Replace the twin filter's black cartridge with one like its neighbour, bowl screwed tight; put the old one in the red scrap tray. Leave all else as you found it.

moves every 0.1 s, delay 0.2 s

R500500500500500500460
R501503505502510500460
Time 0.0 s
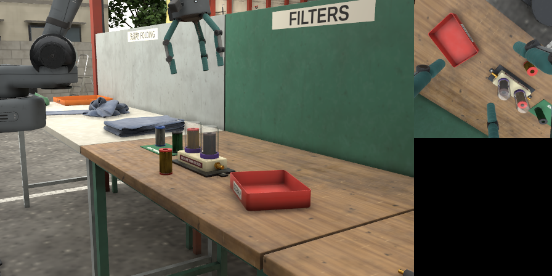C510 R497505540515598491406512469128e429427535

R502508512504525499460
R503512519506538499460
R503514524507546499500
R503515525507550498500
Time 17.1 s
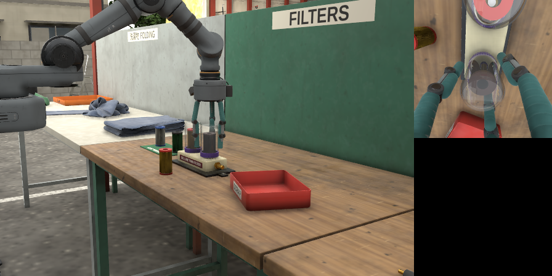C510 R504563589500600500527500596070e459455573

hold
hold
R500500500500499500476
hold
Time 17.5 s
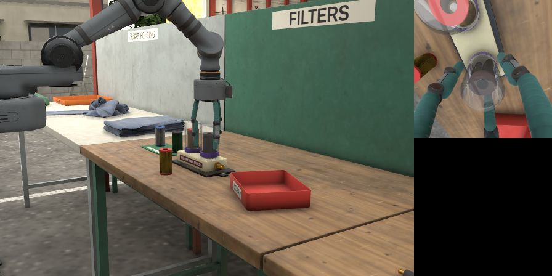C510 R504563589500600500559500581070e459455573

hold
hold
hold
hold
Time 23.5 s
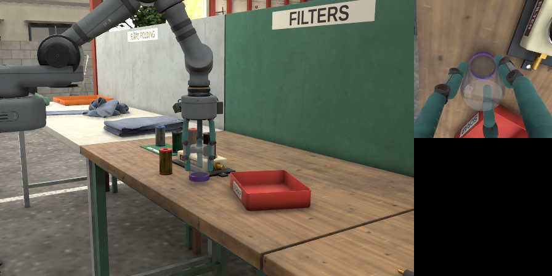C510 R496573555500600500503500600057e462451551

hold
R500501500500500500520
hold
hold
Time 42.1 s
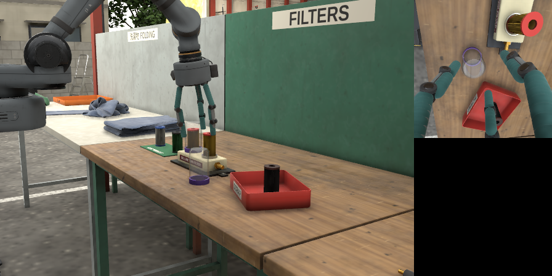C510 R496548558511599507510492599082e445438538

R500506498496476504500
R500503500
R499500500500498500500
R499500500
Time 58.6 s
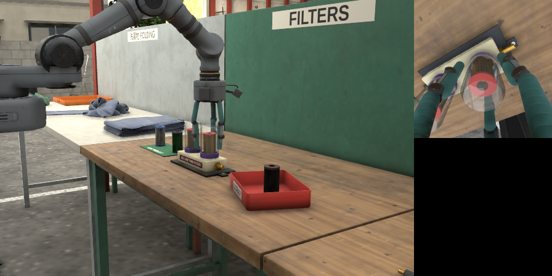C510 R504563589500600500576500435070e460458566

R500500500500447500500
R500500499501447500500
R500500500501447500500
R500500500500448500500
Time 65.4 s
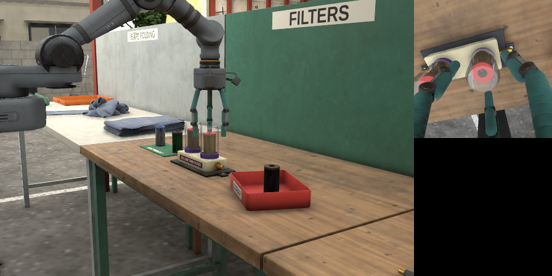C510 R504551589500600500586500449084e458453565

R485469491506491486500
R482480489508489482500e455467461
R481486488508488480500
R481487487506488480500
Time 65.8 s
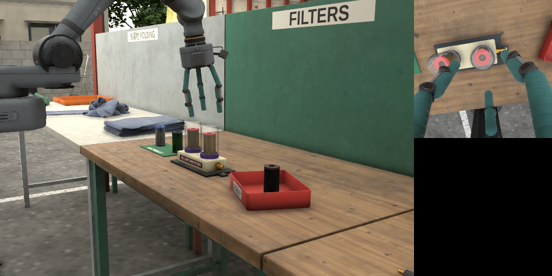C510 R499536586518598509590487458084e444438556

R484489490505491484500
R488492494503493488500
R494497498501496494500
hold
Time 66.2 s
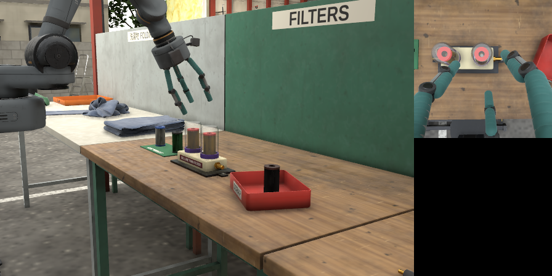C510 R492530582542588522589465470084e425428540

R500502500
hold
hold
hold
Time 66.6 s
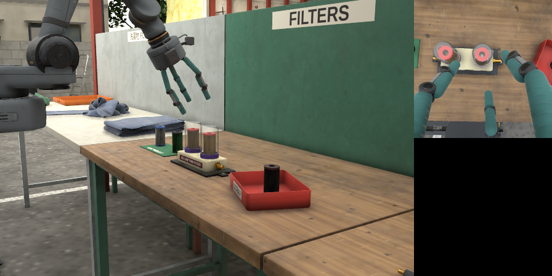C510 R491530582544587524588463472084e422426539

hold
hold
hold
hold
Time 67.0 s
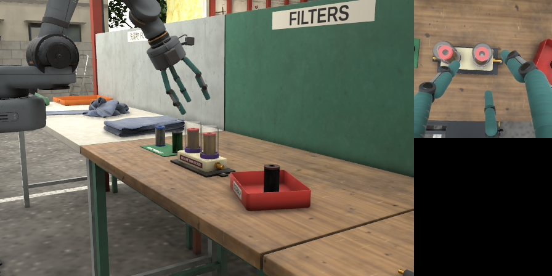C510 R490530582544587524589463472084e422426539

hold
hold
hold
hold
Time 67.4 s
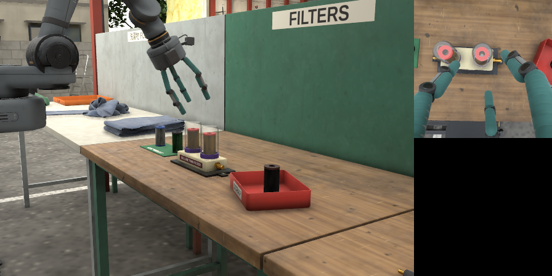C510 R490530582544587524589463472084e422426539

done
